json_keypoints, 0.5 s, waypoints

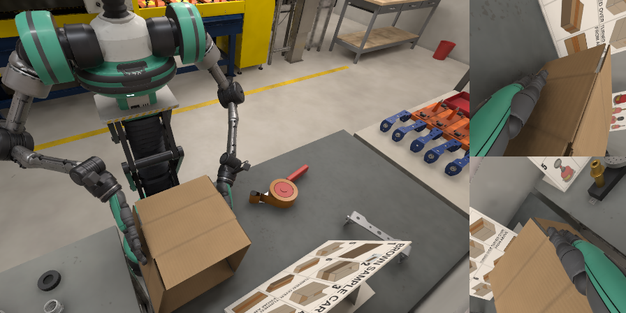R 499 -74 199, 36 88 -32, 66 -48 -58, 29, tips 55 104 75, 27 143 97, 4 153 102, -18 144 98, -42 123 85. L 496 66 102, 35 -94 6, -67 -20 72, 29, tips 56 -104 74, 27 -144 97, 5 -153 102, -18 -144 98, -39 -123 85. Base. Camera 877 -98 796, -60 38 -70, 48 87 7
{"right": {"points": [455.6, -179.1, 237.3, 482.6, -62.1, 212.9, 515.0, -85.8, 184.6], "thumb": [55.5, 103.9, 74.5], "index": [27.1, 143.1, 97.1], "middle": [4.0, 153.2, 101.7], "ring": [-18.0, 144.4, 97.8], "little": [-41.6, 122.7, 85.0]}, "left": {"points": [453.9, 178.5, 94.9, 479.3, 61.4, 120.1, 512.0, 71.2, 84.7], "thumb": [55.8, -104.1, 73.9], "index": [26.7, -143.6, 97.0], "middle": [4.8, -153.1, 101.7], "ring": [-17.9, -144.4, 98.3], "little": [-39.5, -122.7, 85.2]}, "base": [0.0, 0.0, 0.000]}

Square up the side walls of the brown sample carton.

{"right": {"points": [439.8, -235.5, 197.4, 469.8, -118.1, 179.7, 506.0, -141.2, 155.8], "thumb": [55.9, 103.6, 74.1], "index": [27.2, 143.4, 96.6], "middle": [4.0, 153.0, 101.9], "ring": [-17.8, 144.2, 97.6], "little": [-40.5, 123.3, 84.7]}, "left": {"points": [439.5, 178.6, 112.2, 466.5, 59.4, 120.6, 503.3, 75.9, 92.3], "thumb": [55.9, -104.6, 74.1], "index": [26.5, -143.4, 96.9], "middle": [3.9, -153.3, 101.5], "ring": [-18.0, -144.9, 96.9], "little": [-40.0, -122.1, 85.6]}, "base": [0.2, -0.1, 0.000]}
